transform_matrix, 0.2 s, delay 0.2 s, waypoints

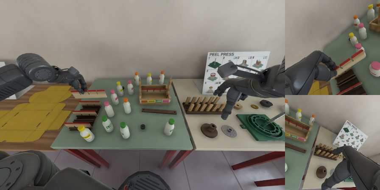R 420 -156 241, 0 0 -100, 100 0 0, 96, tips 15 -12 123, 24 105 124, 6 106 125, -10 40 66, -21 39 59. L 350 486 174, 1 0 -100, -94 -34 0, 0, tips 15 -39 125, 24 -54 126, 7 -54 126, -10 -42 58, -22 -42 52. Base. Camera 98 31 514, 67 27 -69, 35 -94 -2
right matrix: -0.001 1.000 0.004 0.420 1.000 0.001 0.000 -0.156 0.000 0.004 -1.000 0.241; gripper: 0.096; thumb: 0.015 -0.012 0.123; index: 0.024 0.105 0.124; middle: 0.006 0.106 0.125; ring: -0.010 0.040 0.066; little: -0.021 0.039 0.059
left matrix: 0.343 -0.939 0.005 0.350 -0.939 -0.343 -0.004 0.486 0.005 -0.004 -1.000 0.174; gripper: 0.000; thumb: 0.015 -0.039 0.125; index: 0.024 -0.054 0.126; middle: 0.007 -0.054 0.126; ring: -0.010 -0.042 0.058; little: -0.022 -0.042 0.052
base: 0.000 0.000 0.000

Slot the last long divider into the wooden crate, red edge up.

right matrix: 0.001 1.000 0.000 0.420 1.000 -0.001 -0.006 -0.155 -0.006 0.000 -1.000 0.241; index: 0.023 0.106 0.124; ring: -0.010 0.041 0.066
left matrix: 0.334 -0.943 0.004 0.410 -0.943 -0.334 -0.003 0.399 0.004 -0.002 -1.000 0.192; thumb: 0.016 -0.048 0.122; index: 0.023 -0.050 0.124; middle: 0.006 -0.050 0.124; ring: -0.011 -0.042 0.057; little: -0.021 -0.042 0.052
